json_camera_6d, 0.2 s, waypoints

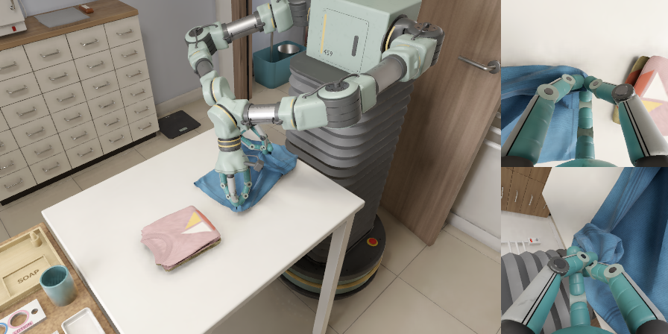R 51 -51 1189, 65 75 10, -52 34 79, 15, tips 0 11 140, -20 6 135, -2 -14 141. L -38 90 1056, 10 93 36, -12 37 -92, 0, tips 0 7 148, 8 -4 149, -6 -2 149. Base. Camera 1642, 0 -76 -65
{"right": {"position": [0.051, -0.051, 1.189], "rotation": [-0.560, 0.565, -0.607, -0.516, 0.335, 0.788], "gripper": 0.015, "thumb": [0.000, 0.011, 0.140], "index": [-0.020, 0.006, 0.135], "middle": [-0.002, -0.014, 0.141]}, "left": {"position": [-0.038, 0.090, 1.056], "rotation": [0.988, -0.048, -0.147, -0.119, 0.369, -0.922], "gripper": 0.000, "thumb": [0.000, 0.007, 0.148], "index": [0.008, -0.004, 0.149], "middle": [-0.006, -0.002, 0.149]}, "base": [0.000, 0.000, 0.000]}

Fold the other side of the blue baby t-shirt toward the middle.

{"right": {"position": [0.052, -0.051, 1.188], "rotation": [-0.560, 0.564, -0.607, -0.520, 0.332, 0.787], "gripper": 0.037, "thumb": [0.000, 0.023, 0.130], "index": [-0.024, -0.013, 0.124], "middle": [0.026, -0.014, 0.121]}, "left": {"position": [-0.038, 0.090, 1.057], "rotation": [0.988, -0.045, -0.145, -0.118, 0.373, -0.920], "gripper": 0.042, "thumb": [0.000, -0.021, 0.128], "index": [-0.028, 0.017, 0.117], "middle": [0.029, 0.017, 0.116]}, "base": [0.001, 0.000, 0.000]}
